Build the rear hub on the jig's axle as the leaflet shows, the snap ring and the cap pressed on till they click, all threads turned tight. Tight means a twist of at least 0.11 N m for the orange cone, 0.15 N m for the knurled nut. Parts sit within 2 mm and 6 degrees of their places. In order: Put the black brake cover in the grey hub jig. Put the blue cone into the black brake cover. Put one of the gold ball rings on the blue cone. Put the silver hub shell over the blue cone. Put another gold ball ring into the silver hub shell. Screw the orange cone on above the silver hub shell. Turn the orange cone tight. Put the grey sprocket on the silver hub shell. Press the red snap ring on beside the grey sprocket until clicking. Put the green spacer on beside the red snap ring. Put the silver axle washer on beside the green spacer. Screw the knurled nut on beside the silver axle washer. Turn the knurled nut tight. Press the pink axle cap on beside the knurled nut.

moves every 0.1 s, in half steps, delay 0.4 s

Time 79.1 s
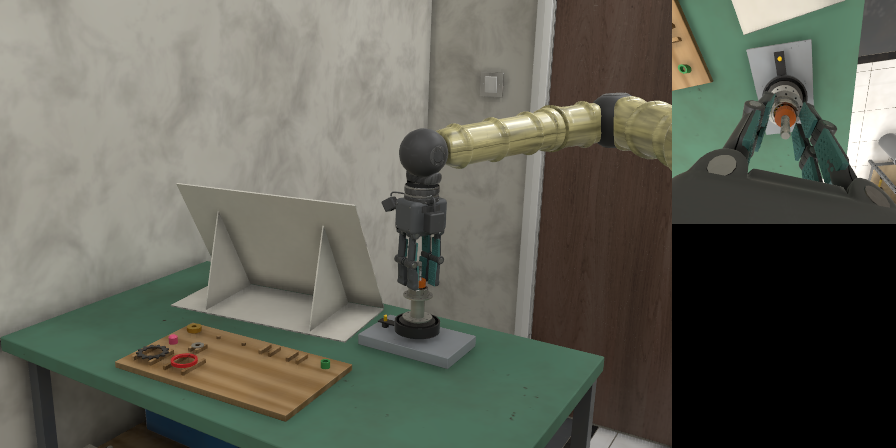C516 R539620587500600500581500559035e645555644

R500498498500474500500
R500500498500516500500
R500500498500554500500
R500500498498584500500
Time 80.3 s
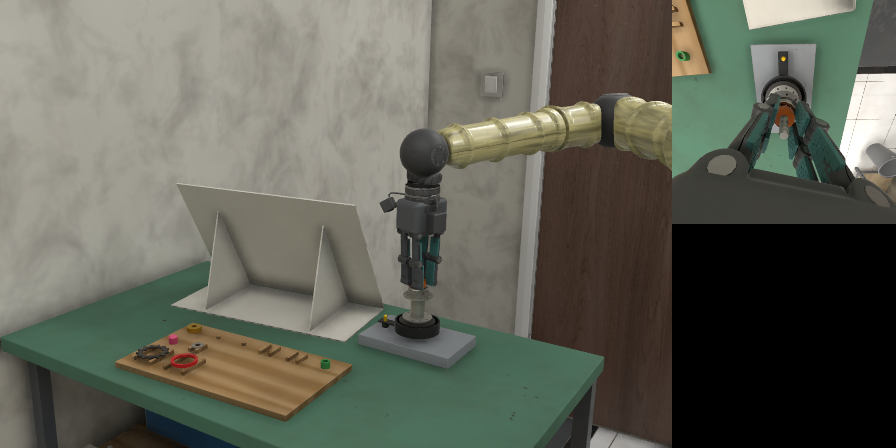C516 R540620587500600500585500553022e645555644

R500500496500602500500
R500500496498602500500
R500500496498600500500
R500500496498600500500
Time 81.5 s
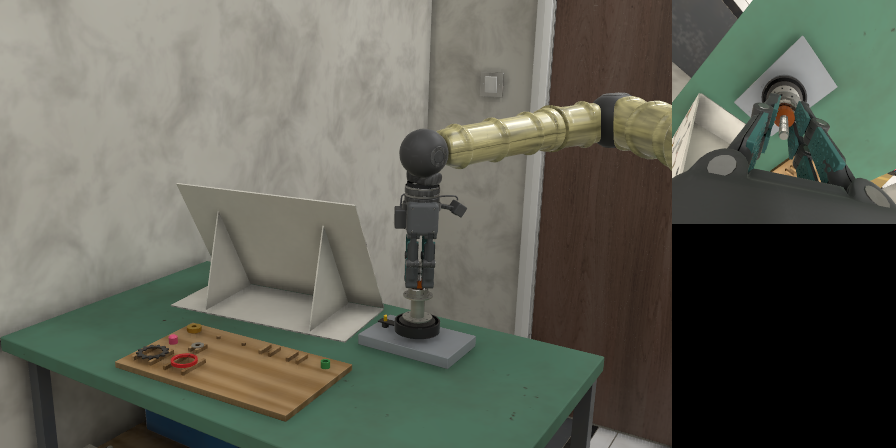C516 R540620587500600501486501401022e645555644

R500500498498602500500
R500500498498600500500
R500500496498600502500
R500500496498588500500
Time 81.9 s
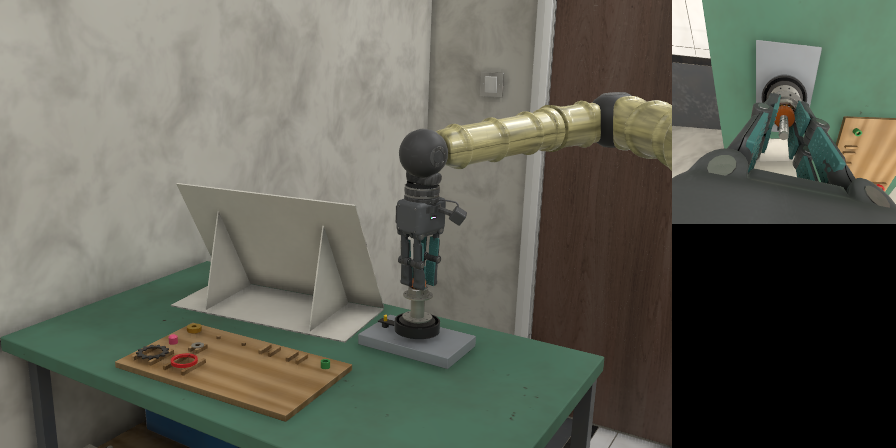C516 R540620587501600501428501430022e645555644

R500500496498570500500
R500500496500544500500
R500500496500518500500
hold
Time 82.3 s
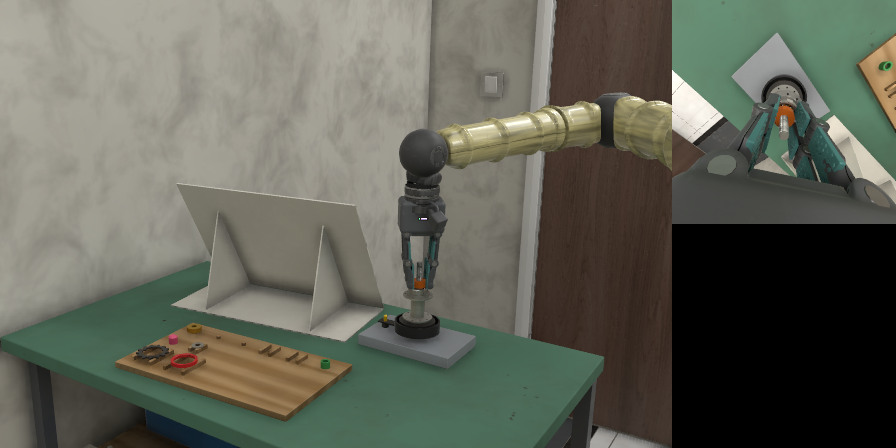C516 R540620587500600500400500509022e645555644

hold
R500498498500500500500
hold
hold
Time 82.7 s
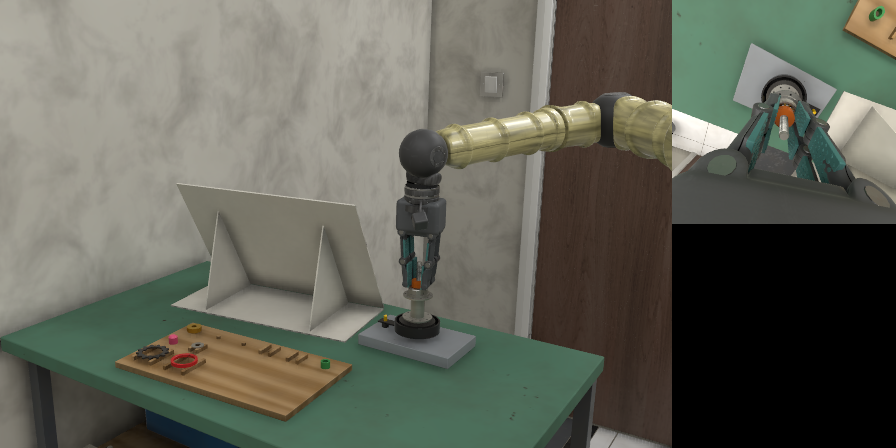C516 R540620587501600500410500543022e645555644

hold
R500500498500484500513
R500500496500464502500
R500500496500436502500
R500498498500410500500
R500498500500400500500
R500500500500400500500
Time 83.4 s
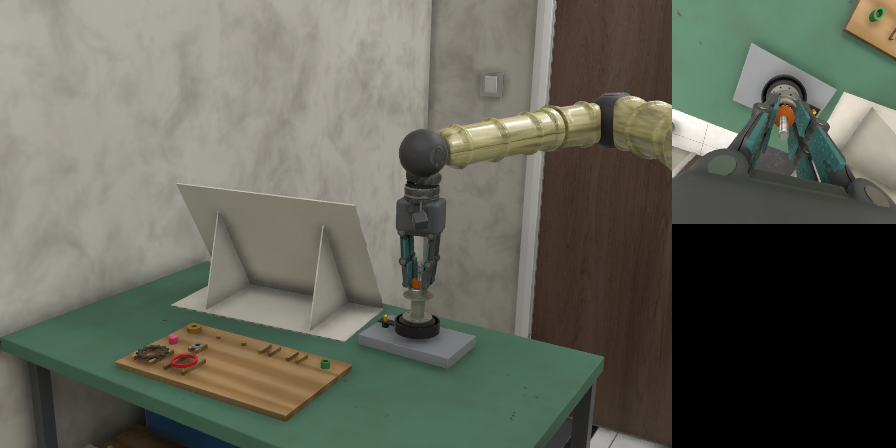C516 R540620587501600500408500539022e645555644

R500500500502400500500
R500498498502398500500
R500498498500398500500
R500500498500400500500
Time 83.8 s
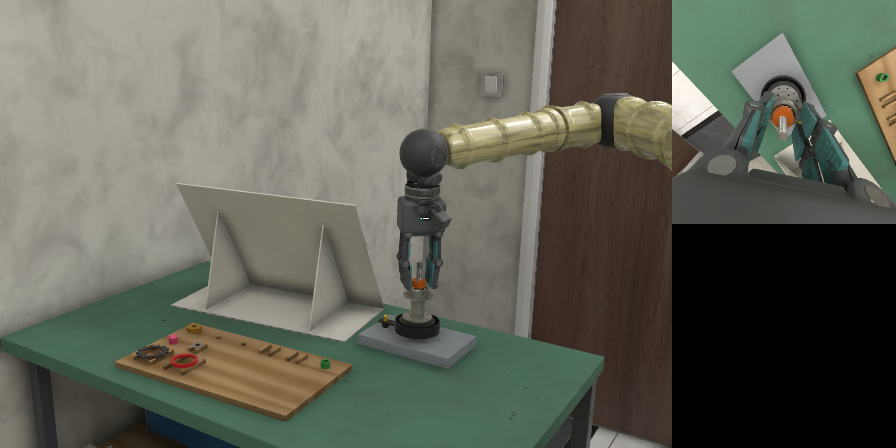C516 R539620587500600500402500480035e645555644

R500500498502400500500
R500500498502400500500
R502498498500398500500
R502498500500398500500
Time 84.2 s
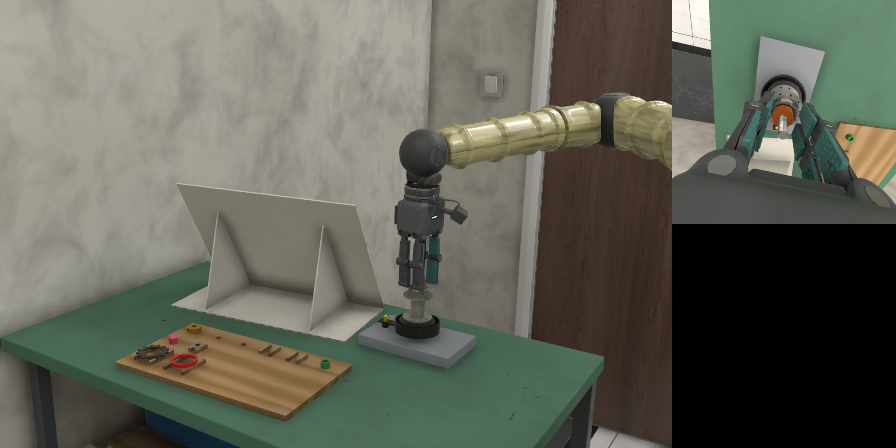C516 R539620587500600500444500417035e645555644

R500500500500400502500
R500500498500400500500
R500498498502400500500
R500498498502400502500
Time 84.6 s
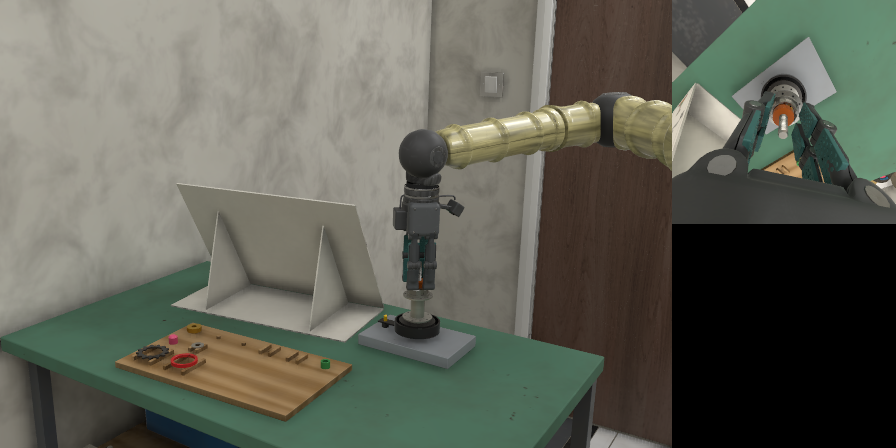C516 R539621587500600500507500400035e645555644

R502500498500398500500
R502500500500398500500
R500500500500400500500
R500498498502400500500
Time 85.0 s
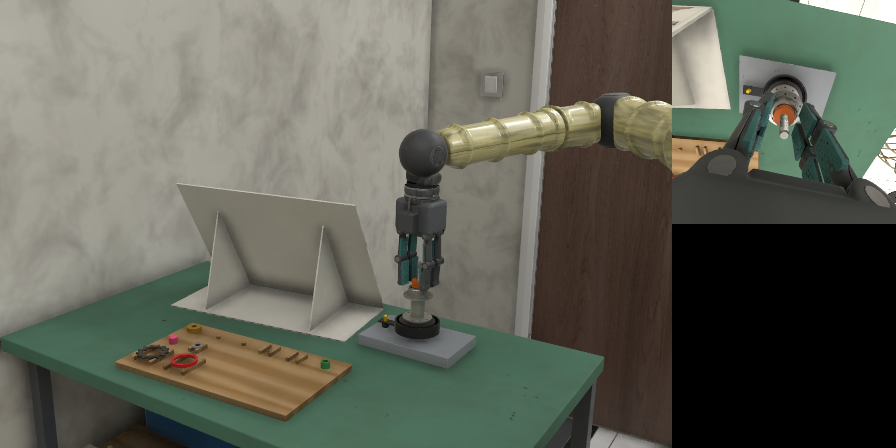C516 R539620587500600500580500440035e645555644

R500498498502398502500
R500500498500398502500
R500500500500400500500
R500498500502400500500
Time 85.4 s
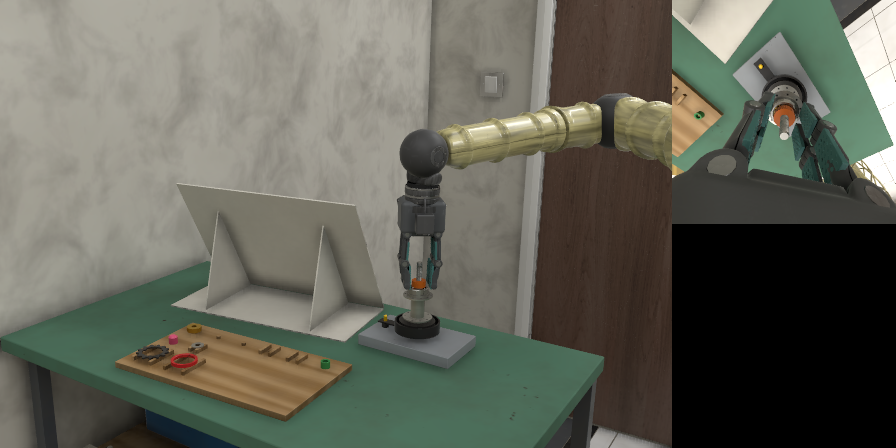C516 R540621587500600500599500513035e645555644

R500498498502400500500
R500500498500414500500
R500500498500436500481
R502498498500474500500
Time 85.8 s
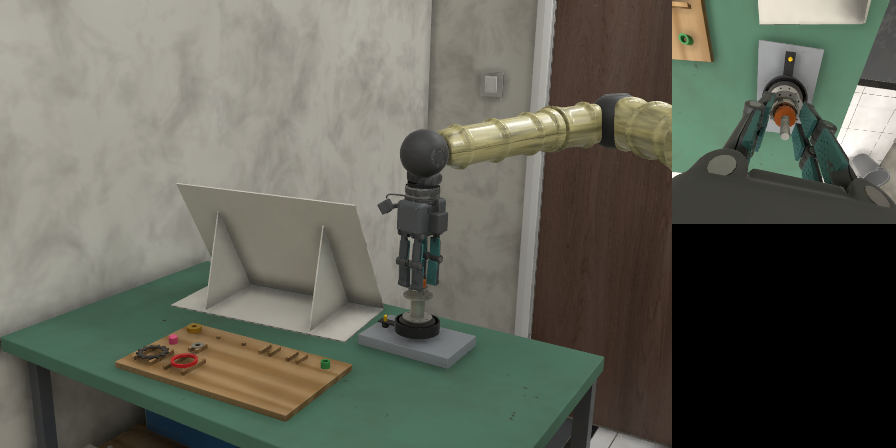C516 R539621587500600500562500578035e645555644

R500498498500514500500
R500498498500554500500
R500498498500584500500
R500498498498598500500
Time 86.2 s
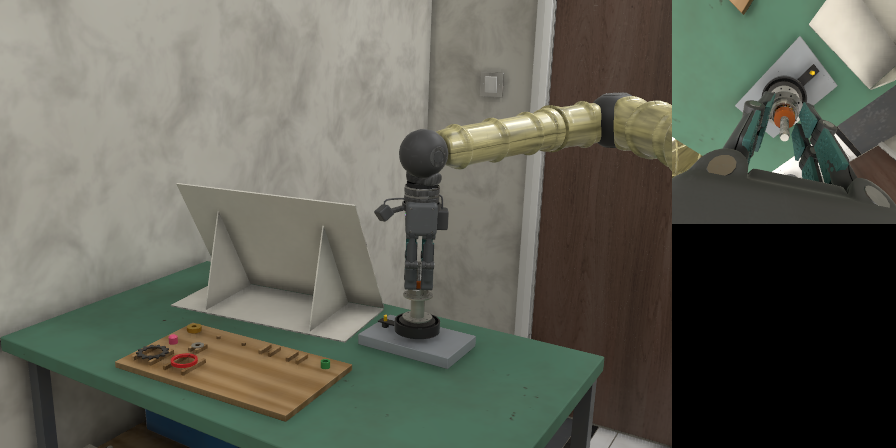C516 R539621587500600500504500600035e645555644

R500498496498602500500
R500498496500602500500
R500498496500600500500
R500498496498600500500
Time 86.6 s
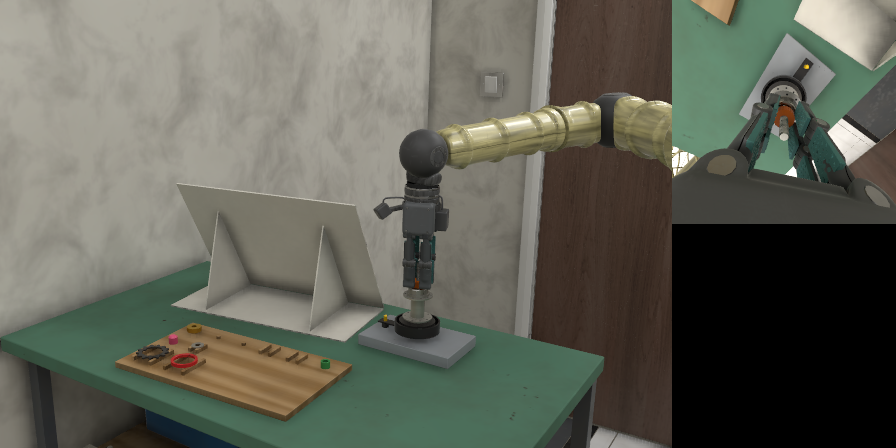C516 R539621587500600500537500593022e645555644

R500498496498600500500
R500498496498600500500
R500498496500600500500
R500498496500600500500
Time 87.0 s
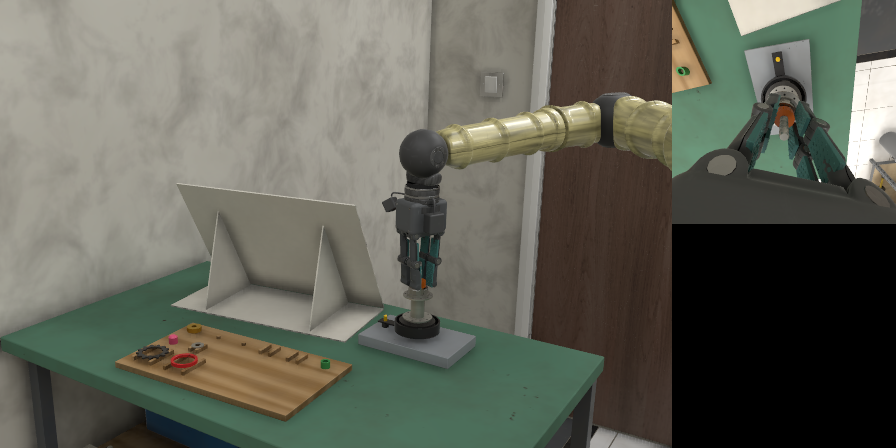C516 R540621587500600500591500541022e645555644

R500498496498600502500
R500498496498600502500
R500498496498600500500
R498498496498600500500
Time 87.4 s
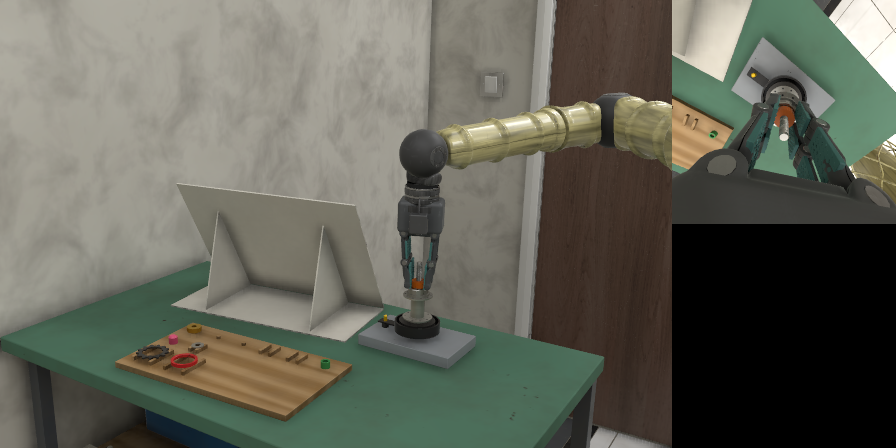C516 R540621587500600500595500468022e645555644

R498498496500600500500
R498498496498600500500
R498498496498600500500
R498498496498600500500
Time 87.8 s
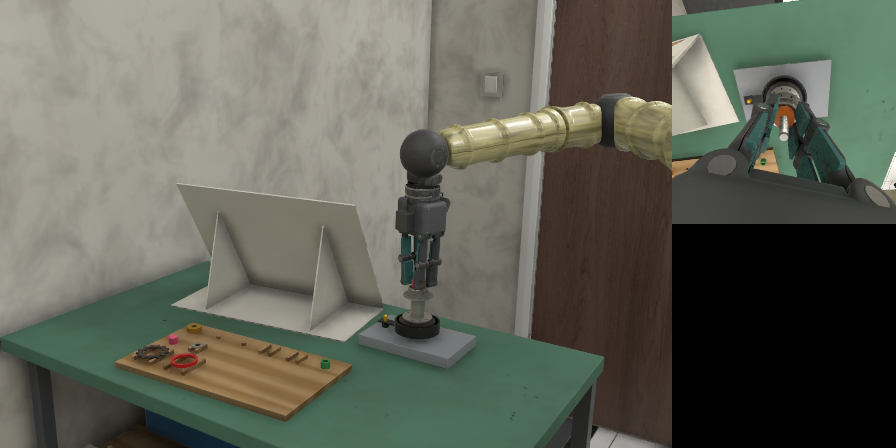C516 R540621587500600500546500411022e645555644

R498498496498600502500
R498498496500600502500
R498498498498600500500
R498498498498602500500
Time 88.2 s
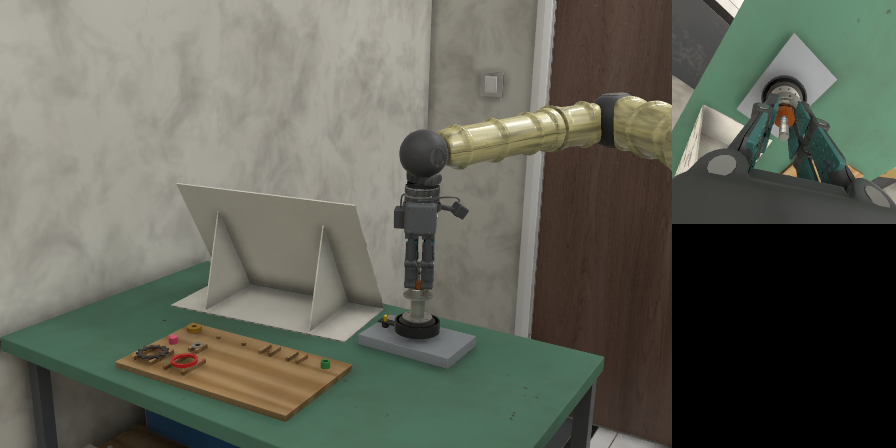C516 R540621587501600500473501404022e645555644

R498498496500600502500
R498498498500600502500
R498498498498588500500
R498498498498570500500
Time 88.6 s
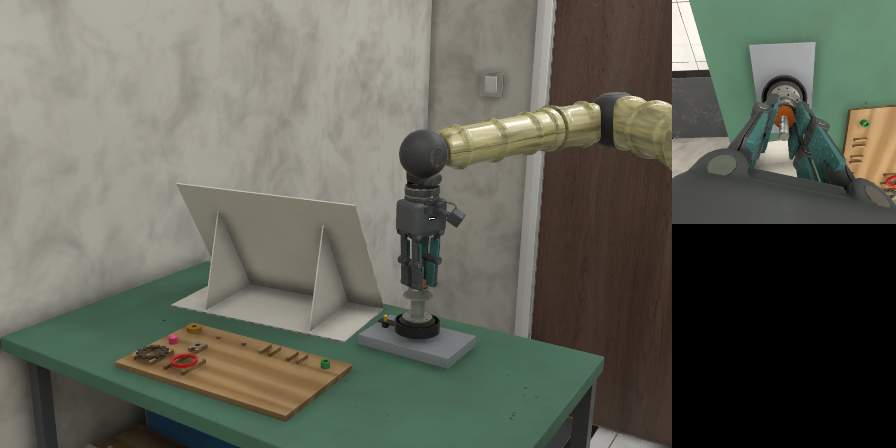C516 R540621587501600500414501449022e645555644

R500498498500544502500
R500498498500518502500
hold
hold
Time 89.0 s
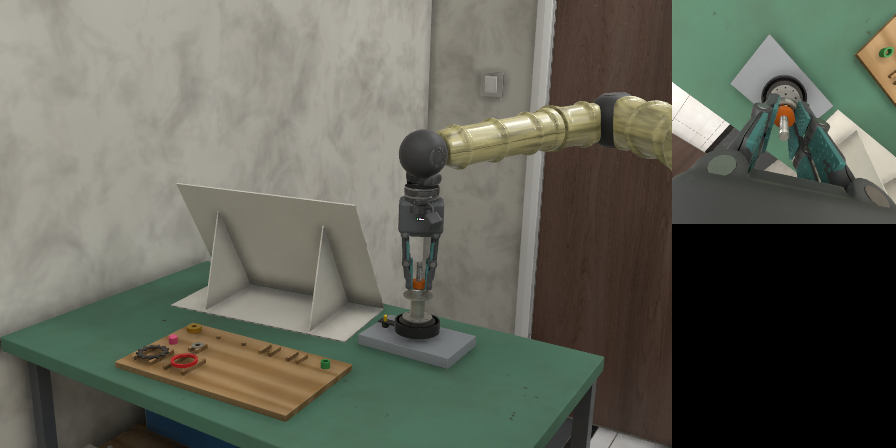C516 R540621587501600500402501519022e645555644

R498498498500486500512
R498498498500466500500
R500500496500436502500
R502500498500412502500
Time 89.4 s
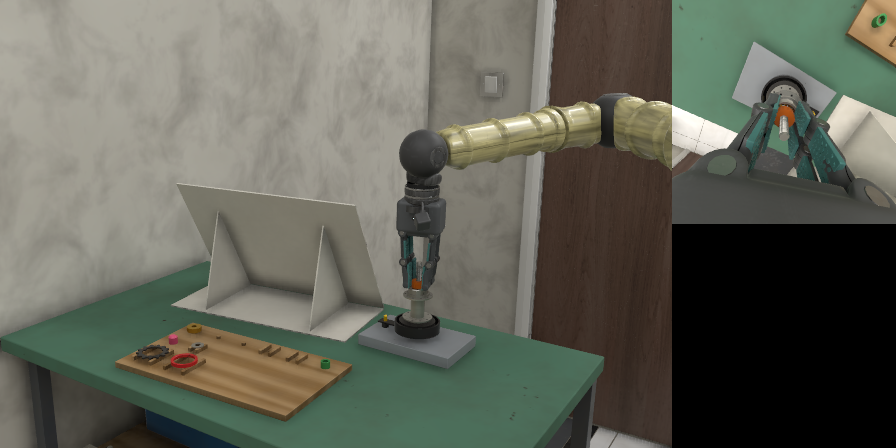C516 R540621587500600500407500538022e645555644

R502498500500404500500
R500498500500402500500
R500500498502400500500
R500500498502400500500
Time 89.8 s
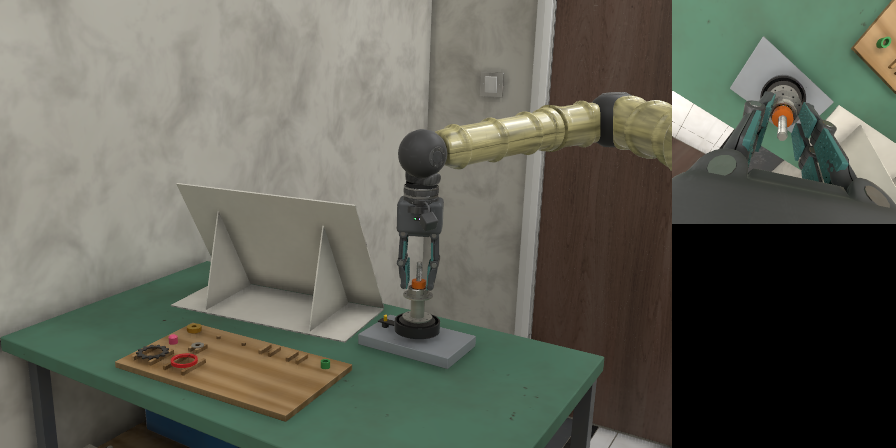C516 R539621587500600500401500512034e645555644

R500498498500402500500
R500498498500402500500
R500500498500400502500
R500500498500400502500
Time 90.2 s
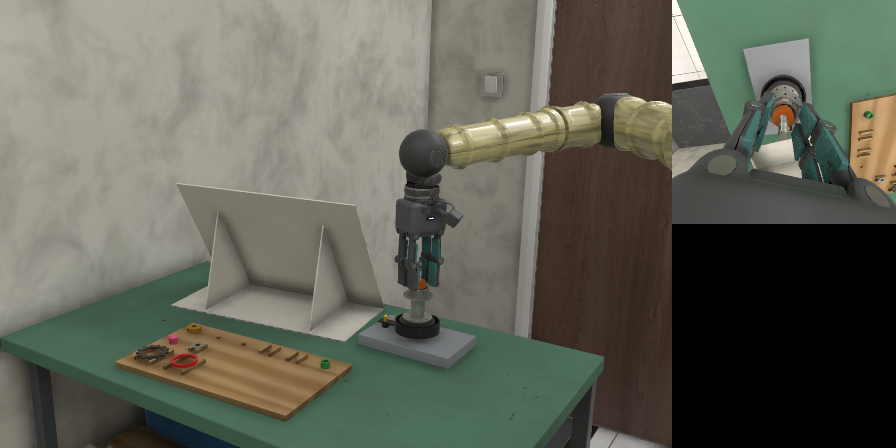C516 R539621587500600500419500441034e645555644

R502500500502402500500
R502498500502402500500
R500498498502400500500
R500498498500402500500
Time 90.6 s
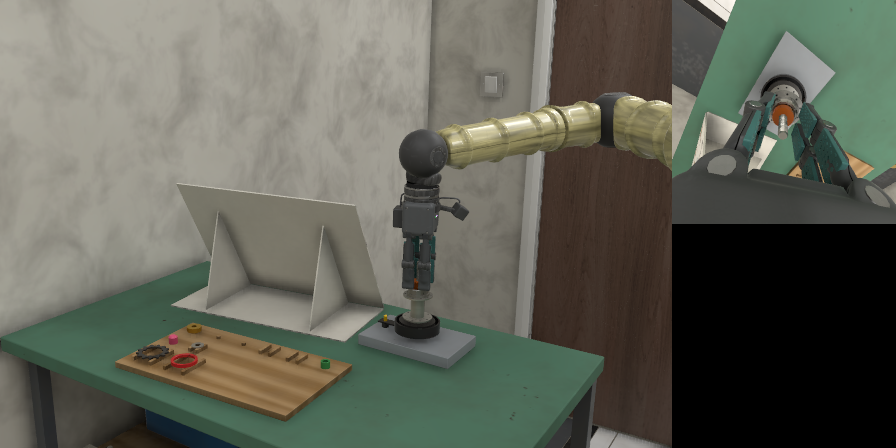C516 R539621587500600500481500402034e645555644

R500500498500402500500
R500500500500400500500
R500500500502400500500
R500498498502402502500
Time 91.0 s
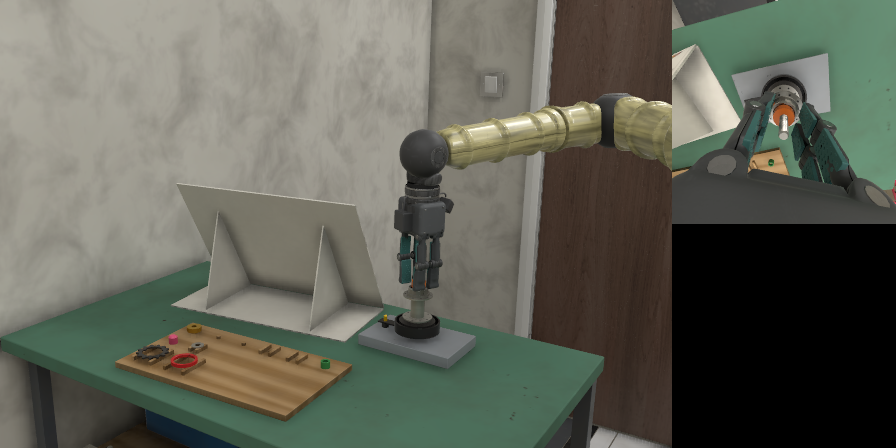C516 R539621587500600500545500411034e645555644

R500498498500402502500
R502498498500400500500
R502500498500400500500
R500500498500402500500
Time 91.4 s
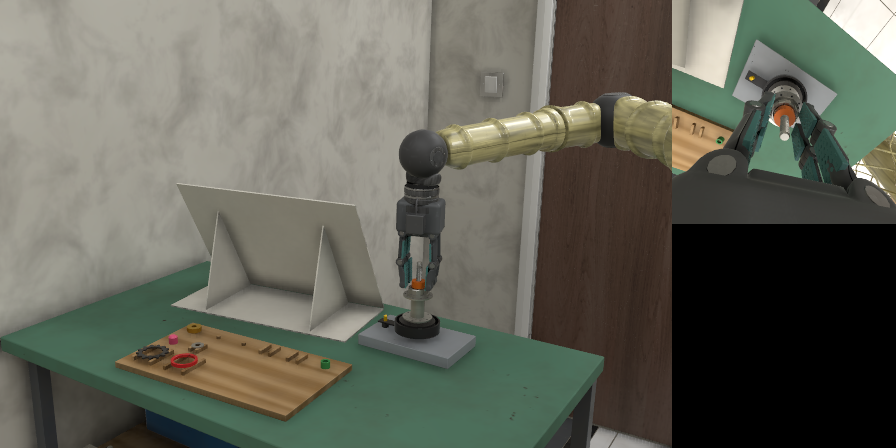C516 R539621587500600500597500475034e645555644

R500498500502402500500
R500498500502400500500
R500500498500402500500
R500500498500416500500
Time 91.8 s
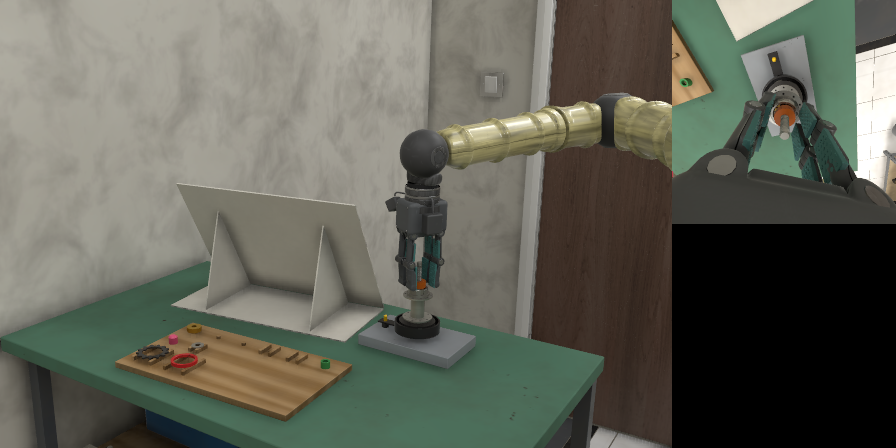C516 R540621587500600500592500539034e645555644

R500498498500436502481
R500498498500474502500
R500498500500516500500
R500498496500554498500
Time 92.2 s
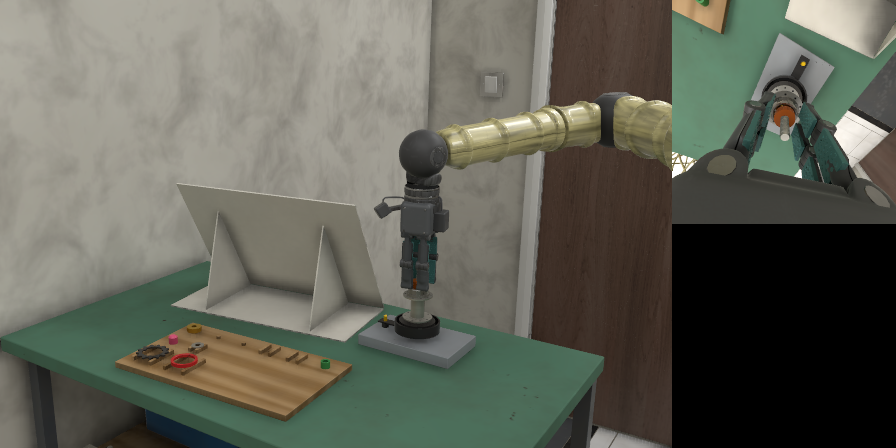C516 R539621587500600500532500595034e645555644

R500498496500584500500
R500498496498598500500
R500498496498602500504
R500498496500602500500
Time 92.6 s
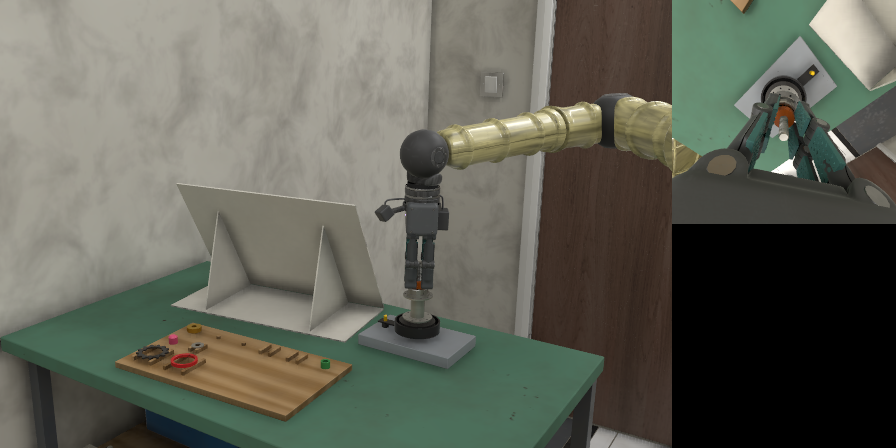C516 R539621587500600500507500600022e645555644

R500498496500600500500
R500498496498600500500
R500498496498602500500
R500498496500602500500
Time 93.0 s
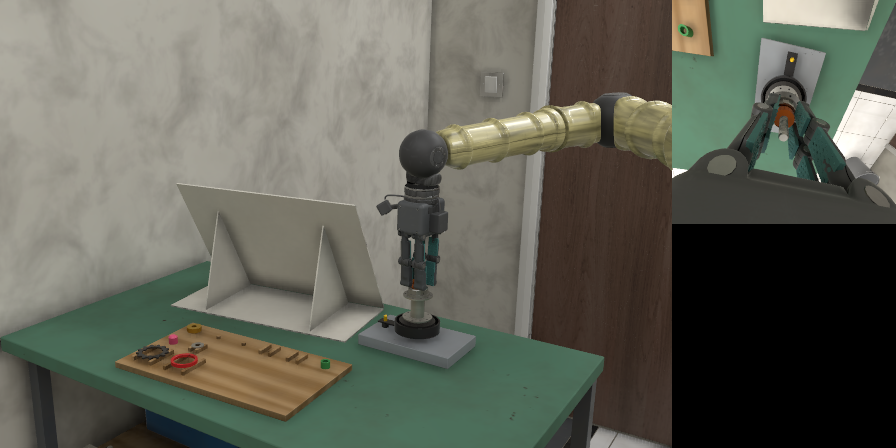C516 R539621587500600500571500570022e645555644

R500498496500602500500
R498498496498602502500
R498498496498602502500
R498498496498600500500
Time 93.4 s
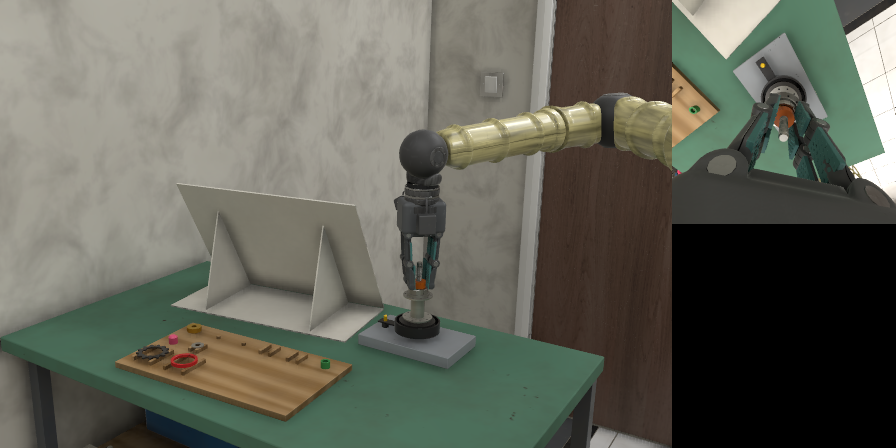C516 R540621587500600500600500502022e645555644

R498498496498600500500
R498498496500602500500
R498498496500602500500
R498498496498602502500
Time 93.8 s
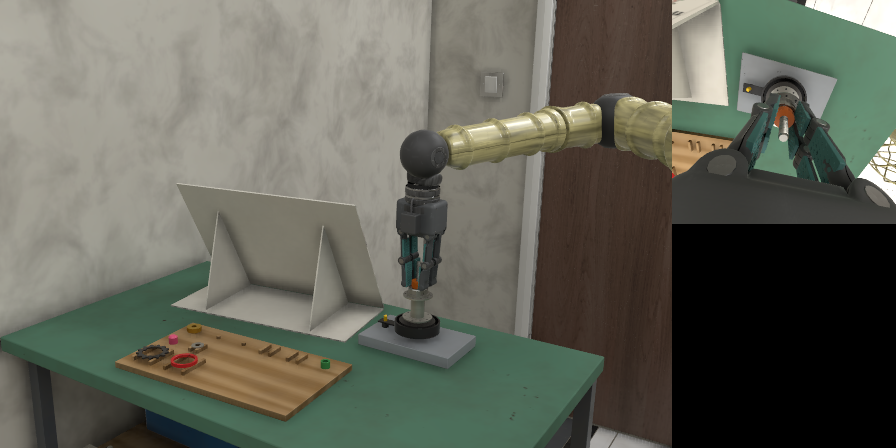C516 R540621587500600500574500433022e645555644

R498498496498602502500
R498498498498600500500
R498498498498600500500
R498498498500602502500
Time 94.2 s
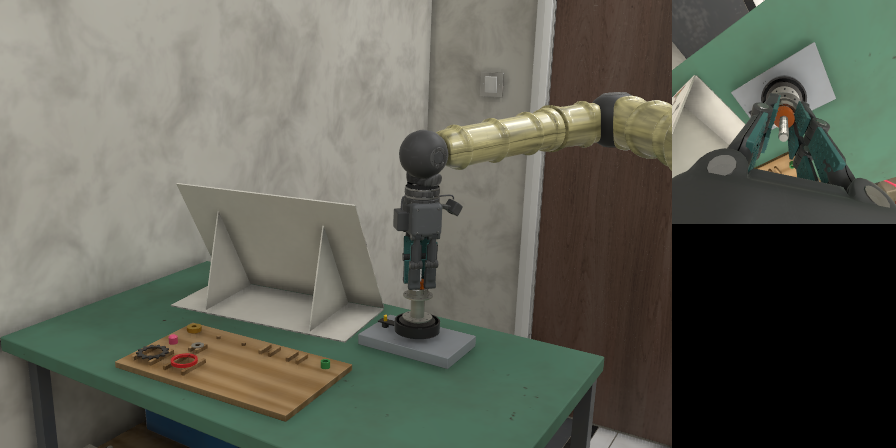C516 R540621587501600501508500400022e645554644

R498498498500602502500
R498498498498602500500
R498498498498602500500
R498498498500600502500
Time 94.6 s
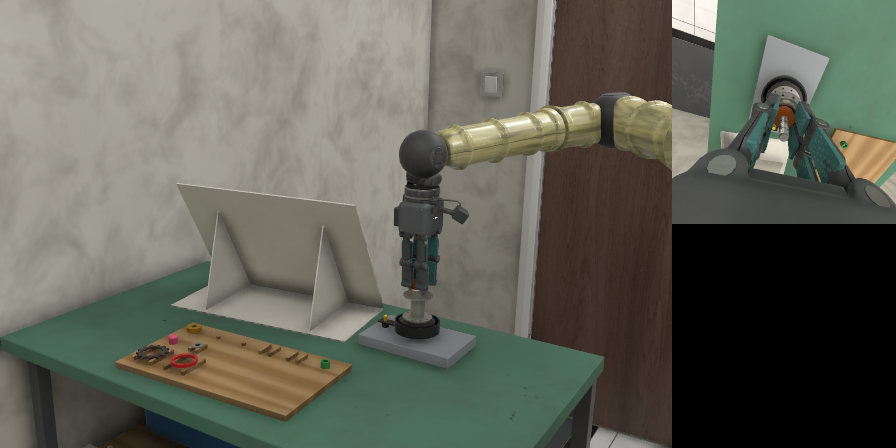C516 R540621587501600500437501422022e645555644

R498498498500590502500
R500498498500572500500
R500498498500544500500
R500498498500518500500
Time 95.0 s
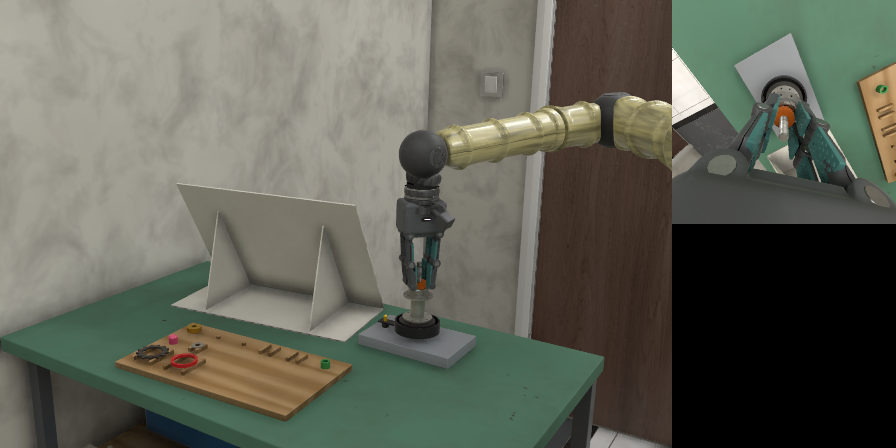C516 R540621587501600500401501487022e645555644

hold
hold
R500498498500484502512
R500498498500464502500
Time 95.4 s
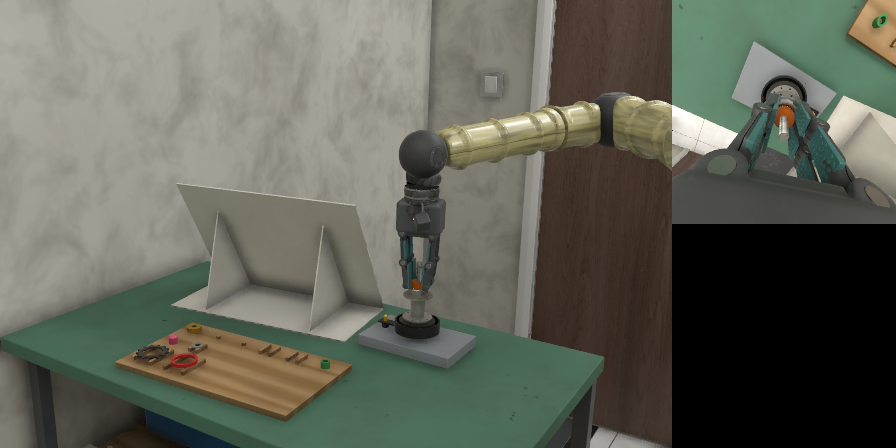C516 R540621587501600500408500539022e645555644

R500498498500436500500
R500500498500412500500
R500500498500400500500
R500500500502398500500
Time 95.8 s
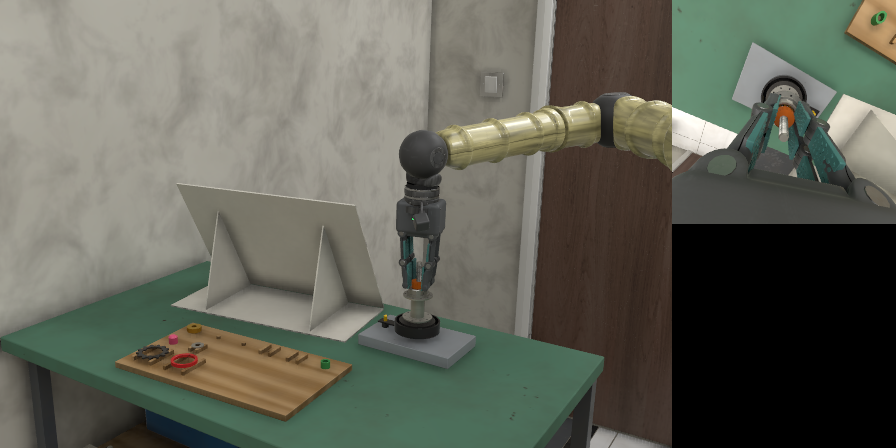C516 R540621587500600500407500536023e645555644

R500500500502398500500
R500498498500396500500
R502498498500396500500
R502500498502398500500
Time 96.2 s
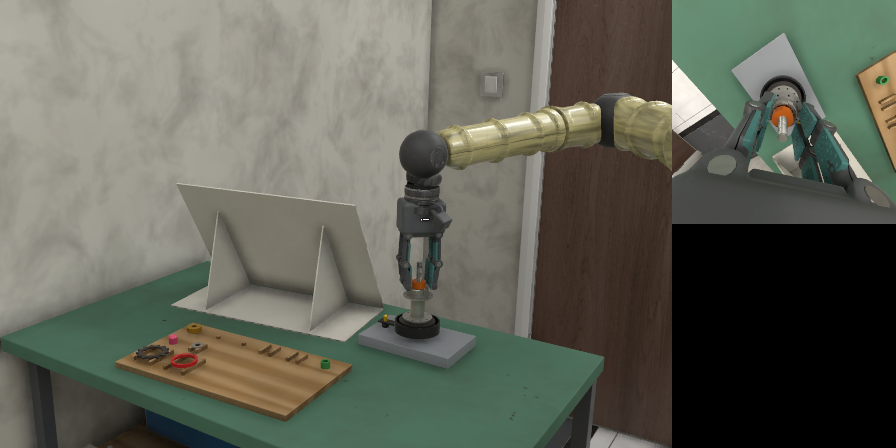C516 R539621587500600500403500477034e645555644

R500500498502398500500
R500498498500398500500
R500498500500396500500
R500498500500396502500
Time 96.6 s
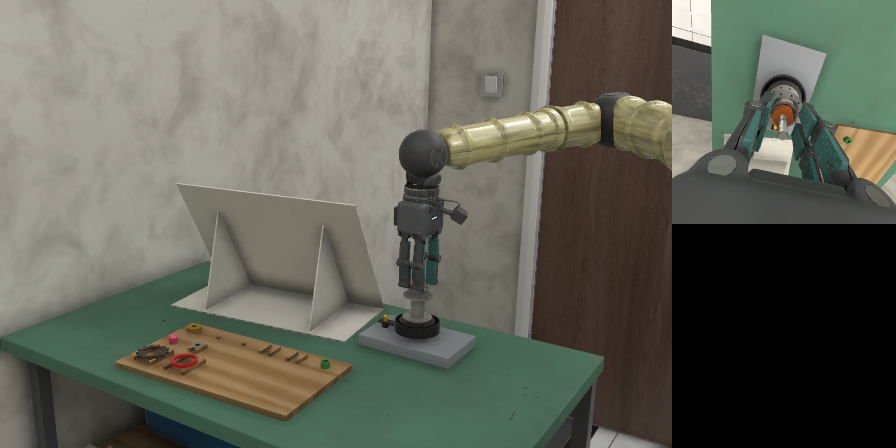C516 R539621587500600500447500415034e645555644

R500500498500398502500
R500500498502398500500
R500498498502398500500
R500498498500398500500
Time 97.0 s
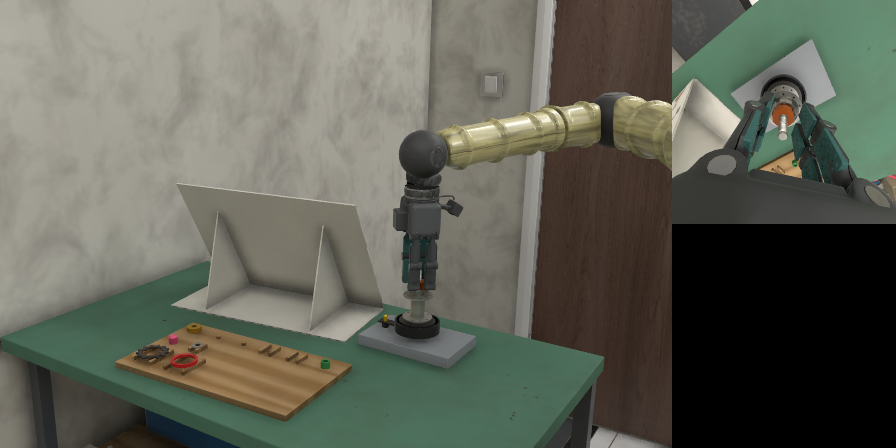C516 R539621587500600500522500403034e645555644

R502498500500396500500
R502500500502396500500
R500500498502398502500
R500498498500398500500
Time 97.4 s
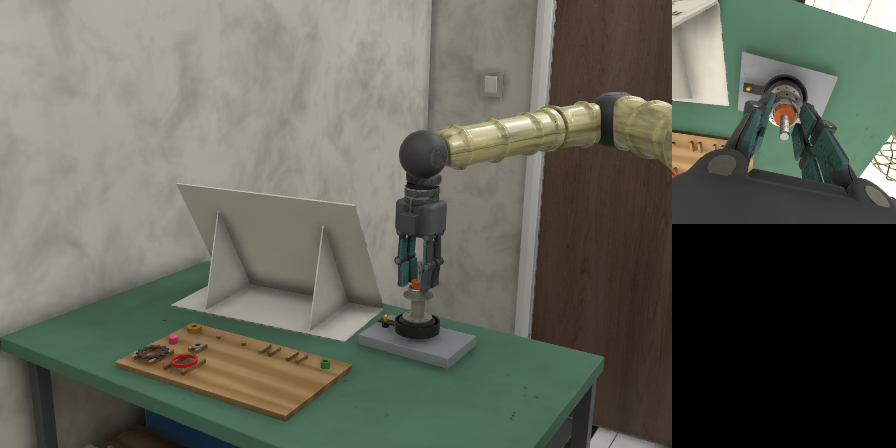C516 R539621587500600500584500446034e645555644

R500498498500398500500
R500500500500396500500
R500500500500396500500
R500498498500398500500
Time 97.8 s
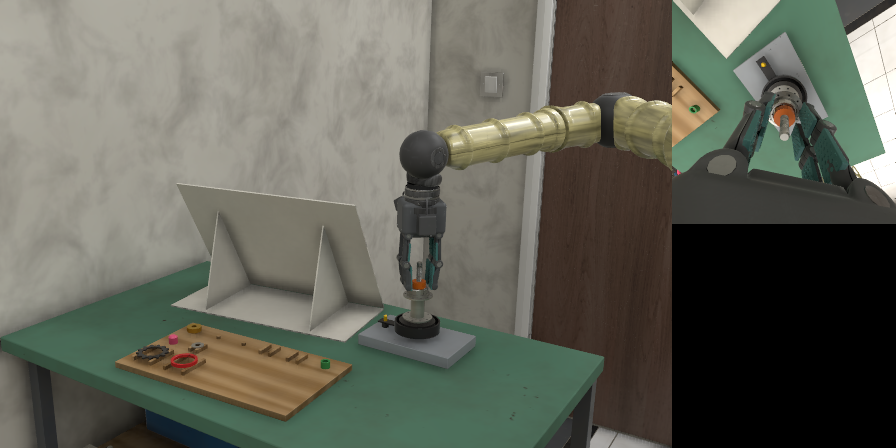C516 R539621587500600500598500521034e645555644

R500498498500400502500
R500498498502414502500
R500498498502434500481
R500500498500474500500
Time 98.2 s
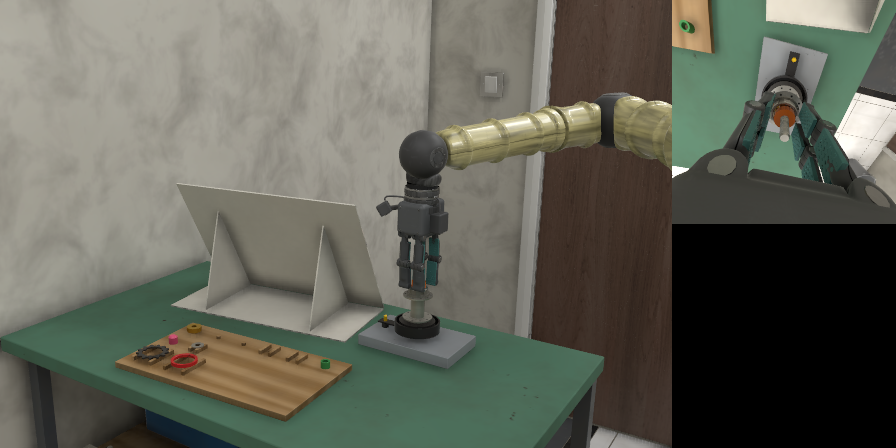C516 R539621587500600500554500584034e645555644

R500500500500516500500
R502500498500554500500
R500500498498584500500
R500500496498598500500
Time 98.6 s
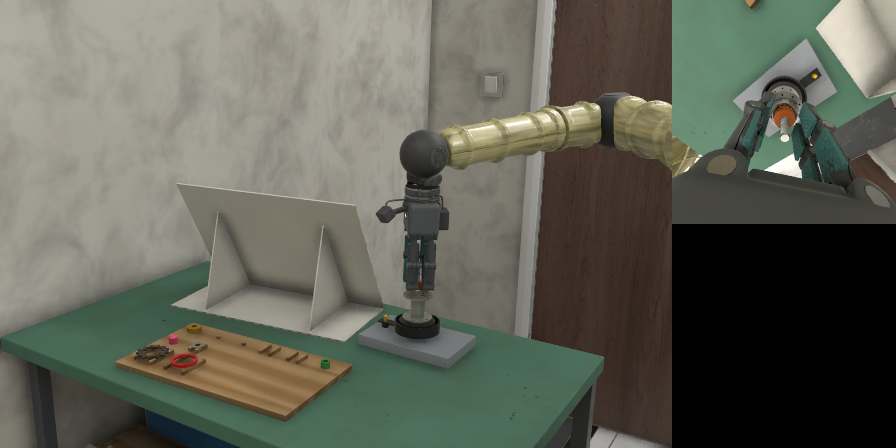C516 R539621587500600500498500600034e645554644

R500500496498600500504
R500500496498600500500
R500500496498600500500
R500500496498602500500
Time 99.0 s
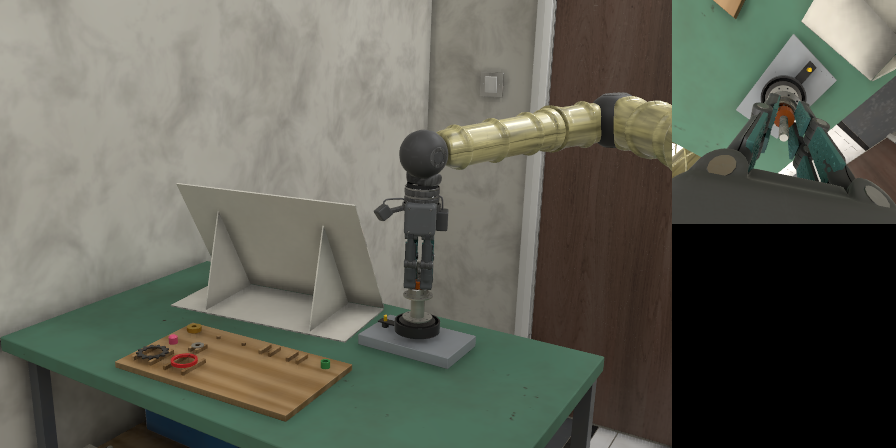C516 R539621587500600500527500596022e645555644

R500500496498602500500
R500500496498600500500
R500500496498600500500
R500500496500600500500
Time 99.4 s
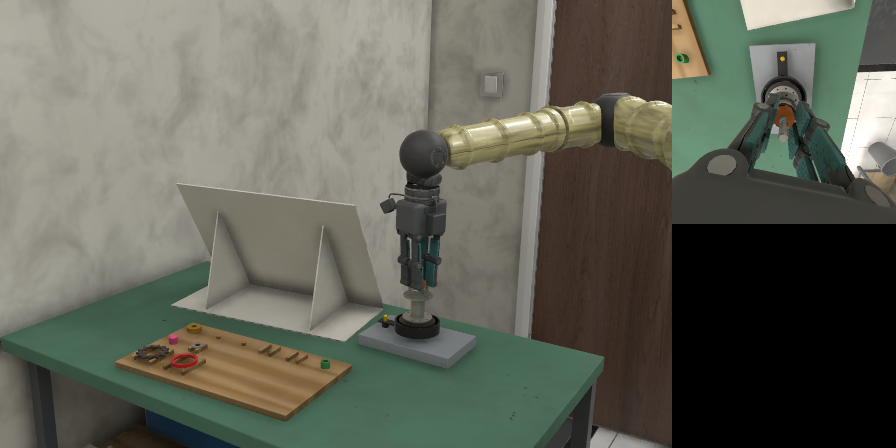C516 R540621587500600500586500552022e645555644

R498500496500602500500
R498500496498602500500
R498500496498600502500
R498500496498600500500
